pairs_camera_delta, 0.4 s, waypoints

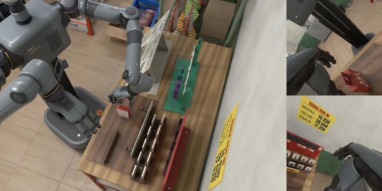R -204 77 872, 2 47 88, 79 53 -30, 96, tips 17 -13 122, 29 106 123, 6 107 125, -18 107 121. L -106 34 1299, -7 68 73, 94 28 -17, 78, tips 16 0 124, 28 -94 125, 6 -94 125, -13 -40 67. Camera 1323, -2 -47 -88

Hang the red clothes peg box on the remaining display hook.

R: position x=+0 y=-1 z=+0 | L: position x=+0 y=+27 z=+51 rotation rx=+0.4 ry=+0.6 rz=+1.0 grip=+1 thumb thumb_x=+0 thumb_y=+1 thumb_z=+0 index index_x=+0 index_y=+1 index_z=+0 middle middle_x=+0 middle_y=+0 middle_z=+0 ring ring_x=+0 ring_y=+0 ring_z=+0
